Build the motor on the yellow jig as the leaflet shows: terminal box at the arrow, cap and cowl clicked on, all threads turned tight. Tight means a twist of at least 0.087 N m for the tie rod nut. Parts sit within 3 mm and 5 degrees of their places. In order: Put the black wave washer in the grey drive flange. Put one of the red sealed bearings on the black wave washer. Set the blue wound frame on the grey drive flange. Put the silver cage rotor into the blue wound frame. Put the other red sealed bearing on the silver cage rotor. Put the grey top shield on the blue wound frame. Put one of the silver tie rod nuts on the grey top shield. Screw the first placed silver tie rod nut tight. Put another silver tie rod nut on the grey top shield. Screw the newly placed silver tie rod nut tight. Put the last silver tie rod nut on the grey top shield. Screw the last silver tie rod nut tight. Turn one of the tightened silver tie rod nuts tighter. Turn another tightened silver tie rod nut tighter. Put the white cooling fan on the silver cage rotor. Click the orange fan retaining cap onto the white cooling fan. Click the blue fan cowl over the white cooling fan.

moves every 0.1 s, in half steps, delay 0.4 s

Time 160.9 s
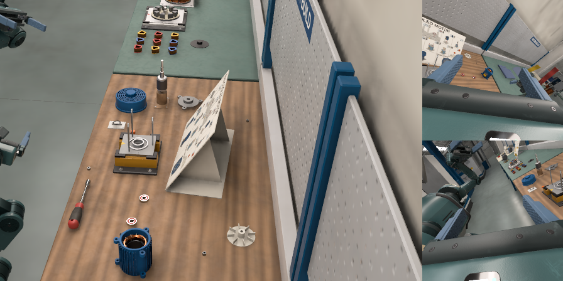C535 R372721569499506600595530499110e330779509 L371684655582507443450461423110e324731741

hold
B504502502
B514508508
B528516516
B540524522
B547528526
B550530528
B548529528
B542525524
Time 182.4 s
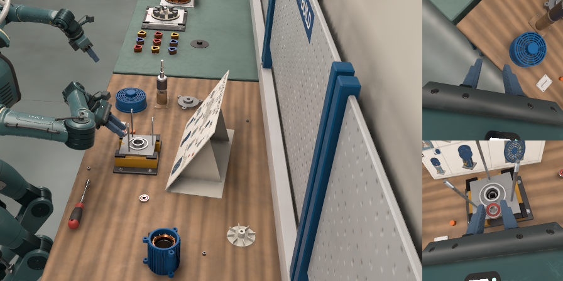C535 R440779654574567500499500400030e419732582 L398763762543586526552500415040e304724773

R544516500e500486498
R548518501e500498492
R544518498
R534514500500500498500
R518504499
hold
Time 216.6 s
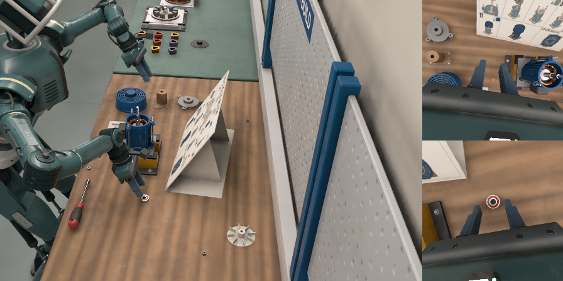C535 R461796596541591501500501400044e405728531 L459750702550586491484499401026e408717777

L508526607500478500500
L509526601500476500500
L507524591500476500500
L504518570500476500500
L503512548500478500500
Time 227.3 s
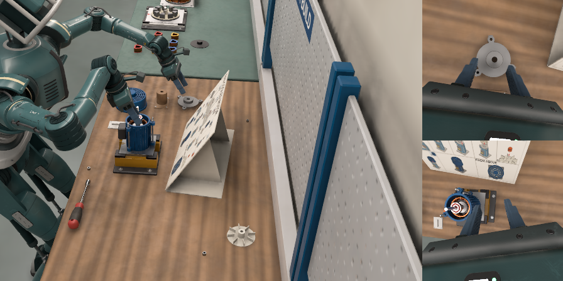C535 R457747620544589511523501403044e414707539 L491791753550586495490500401056e395730783

R506526388500520498500
R506526388500520498500
R504528390498522498500
R506528390498524498500
R506528390498526498500
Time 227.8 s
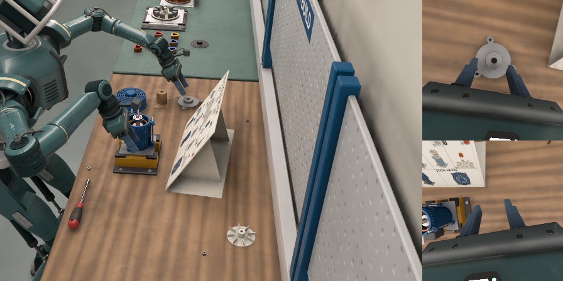C535 R458753591547588503506501400044e391717524 L491791753551586494489500401056e395730783

R503524404500528498500
R502520422500528496500
R503512452498524496500
R501506476498516498500
R500502492498508500500
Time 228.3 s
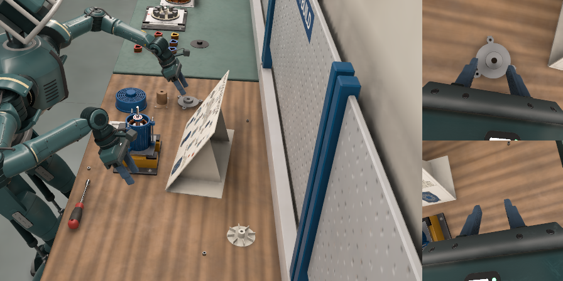C535 R460760564549587494487501401044e375721520 L491791753551586494489500401056e395730783

hold
hold
hold
L506512496
L512524495
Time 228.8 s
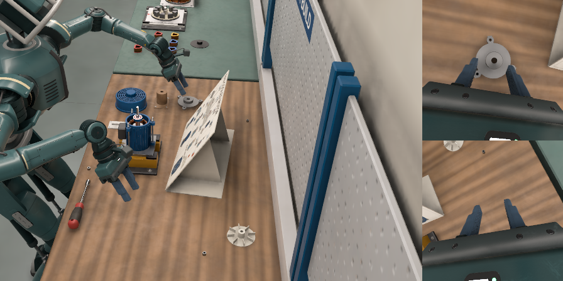C535 R460763552548586485469501405044e371722520 L491791753551586495489500401056e395730783

L516532493
L516530493
L514526495
L510524497
L508520498
L508516498
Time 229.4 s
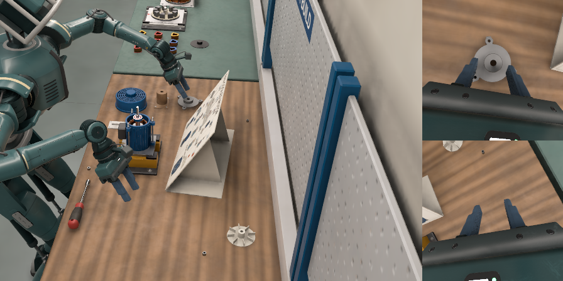C535 R460763553548586485470500405044e371722520 L494796752551586495489500401056e399732782

L506510500
hold
hold
L500500500500500500473
hold
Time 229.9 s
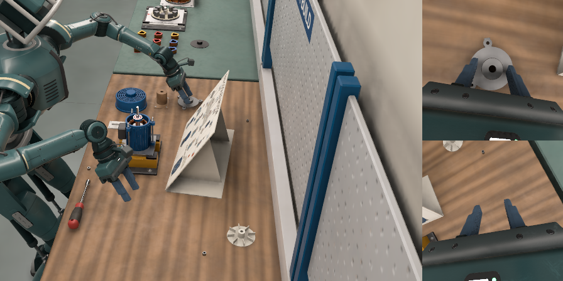C535 R460763553549586485470500405044e371722520 L496801751551586495489500401056e401734780

hold
hold
hold
hold
hold
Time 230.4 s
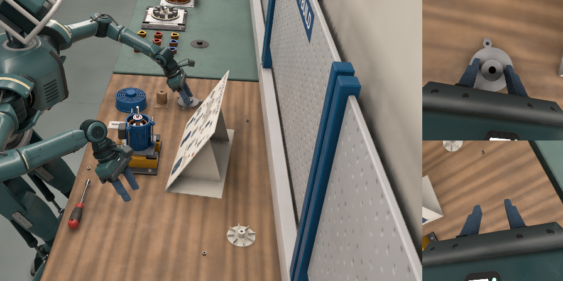C535 R460763553549586485470500405044e371722520 L497802751551586494489500401042e401735780

hold
L500480500
L498458500e500478504
L498428494500502500500e492474508
L491410485500504500500e492472508
L482402469500506500500
L473404452500508500500
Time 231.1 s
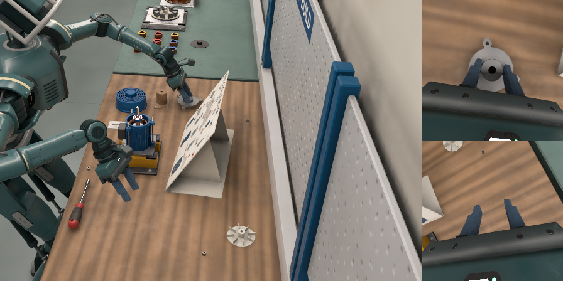C535 R460763553548586485470500405044e371722520 L497799751551586495489500401041e401734780

L465412438500508500500
L460420430500506500500
L456428423500506500500
L454434419500506500500
L451440413500508502500
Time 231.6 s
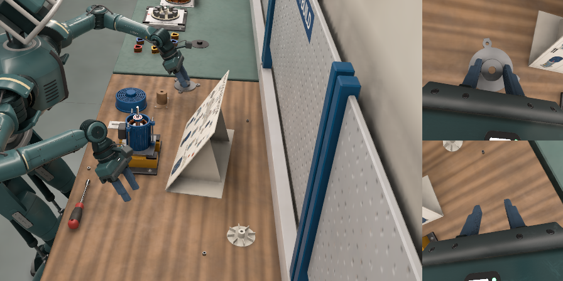C535 R460763553548586485470500405044e371722520 L492776744550586492485500401041e398727782

L449444411500506502500
L449448411498506500500
L449452409498506500500e537474478
L449454409500506500500
L447458407500506500500
